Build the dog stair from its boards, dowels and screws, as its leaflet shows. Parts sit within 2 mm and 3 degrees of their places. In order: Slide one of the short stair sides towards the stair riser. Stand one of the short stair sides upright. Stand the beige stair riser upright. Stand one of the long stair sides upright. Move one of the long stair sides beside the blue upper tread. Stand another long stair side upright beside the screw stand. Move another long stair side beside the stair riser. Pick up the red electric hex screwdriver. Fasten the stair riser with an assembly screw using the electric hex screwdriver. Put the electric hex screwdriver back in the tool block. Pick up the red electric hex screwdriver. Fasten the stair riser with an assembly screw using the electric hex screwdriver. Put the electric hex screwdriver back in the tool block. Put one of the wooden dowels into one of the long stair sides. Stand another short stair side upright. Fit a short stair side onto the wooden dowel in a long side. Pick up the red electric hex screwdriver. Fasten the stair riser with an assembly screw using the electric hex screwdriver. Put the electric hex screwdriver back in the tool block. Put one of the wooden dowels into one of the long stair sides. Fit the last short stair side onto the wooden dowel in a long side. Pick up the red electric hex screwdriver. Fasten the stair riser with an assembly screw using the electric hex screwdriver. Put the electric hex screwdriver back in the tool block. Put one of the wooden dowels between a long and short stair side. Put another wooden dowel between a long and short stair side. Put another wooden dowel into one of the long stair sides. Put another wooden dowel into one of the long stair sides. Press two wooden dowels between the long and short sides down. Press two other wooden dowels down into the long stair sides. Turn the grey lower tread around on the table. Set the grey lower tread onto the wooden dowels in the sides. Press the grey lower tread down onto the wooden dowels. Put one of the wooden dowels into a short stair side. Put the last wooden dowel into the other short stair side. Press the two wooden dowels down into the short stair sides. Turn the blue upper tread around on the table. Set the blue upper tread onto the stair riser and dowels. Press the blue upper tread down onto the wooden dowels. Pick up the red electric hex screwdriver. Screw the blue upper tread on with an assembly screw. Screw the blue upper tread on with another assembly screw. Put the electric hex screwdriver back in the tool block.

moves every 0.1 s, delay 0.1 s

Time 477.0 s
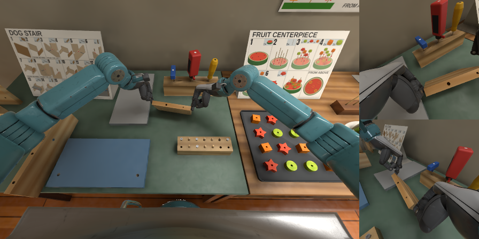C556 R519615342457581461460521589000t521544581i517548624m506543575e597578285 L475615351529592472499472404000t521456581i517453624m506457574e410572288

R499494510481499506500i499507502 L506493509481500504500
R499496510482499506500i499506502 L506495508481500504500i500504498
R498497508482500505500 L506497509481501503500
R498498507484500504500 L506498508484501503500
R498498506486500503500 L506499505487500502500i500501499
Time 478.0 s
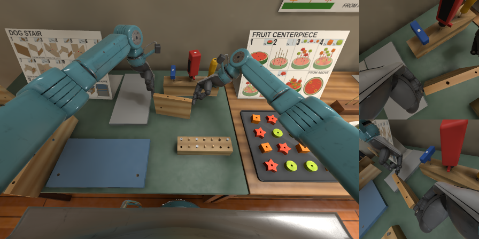C556 R520612348449549429455555570000t521544581i517550625m506543575e580570297 L476612357520572433504431428000t521456581i517450625m506457574e438558304

R497503500 L504504499i502511495
R496502500 L504503499
R496502500i499504501 L504503499i501507497
R496501500 L504502499
R497501500 Li501506497
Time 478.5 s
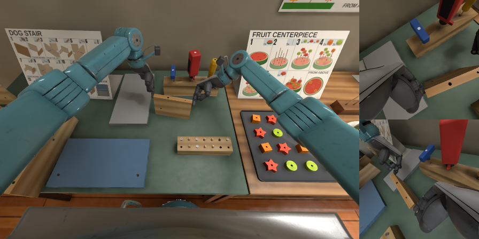C556 R520614348449549429455555570000t521544581i517549625m506543575e579571297 L476613357520571433504431428000t521456581i518459621m506457574e438558304

hold
Ri499506502 L504500500
Li500502499
Ri499506502 Li499500500
Ri499505501 L504499499
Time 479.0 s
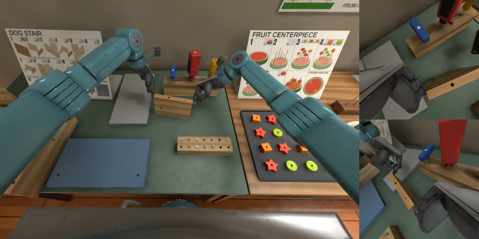C556 R520615348449549429455555570000t521544581i517547624m506543575e579571297 L476614357520571433504431428000t521456580i520463619m506457574e439559304

Li500499500
hold
Ri499509503
R501498499i499506502 L500499500i500502499
R508497497i499509503 L492498502
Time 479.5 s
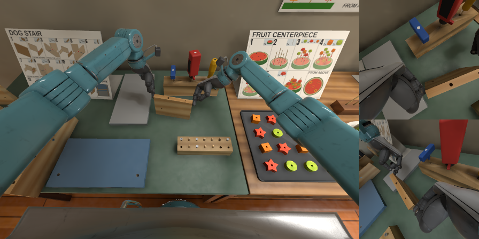C556 R520615348449549429455555570000t521544581i517547624m506543575e579571297 L476614357520571433504431428000t521456581i519460621m506457574e439559304

R513492496i500502500 L486491503i500503499
R513479497i500499500 L487479503i500500501
R509467498i500499500 L492467502i498493504
R507460499 L494460501i499492503
R505460499i500497499 L495460501i499497501
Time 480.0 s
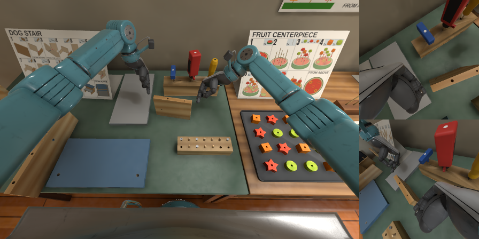C556 R525605346449549429455555571000t521544581i517552625m506543575e587569296 L471604358521571433503431428000t521456580i518456623m506457574e434554305

R504463499 L496463501i500498501
R503469500 L497469501
R502475500i500498500 L497475500
R502482499 L498482500i500499500
R501491499
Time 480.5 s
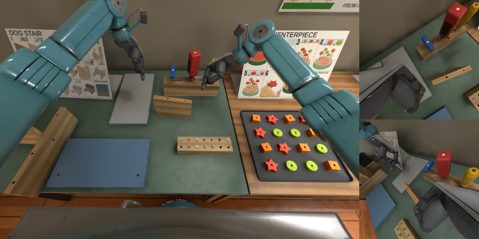C556 R527589346449549429455555571000t521544581i517549625m506543575e590565297 L469588358521572433504431427000t521456580i518453624m506457574e433548306

hold
hold
L500500500i500501500
hold
Li499500500 B498508500
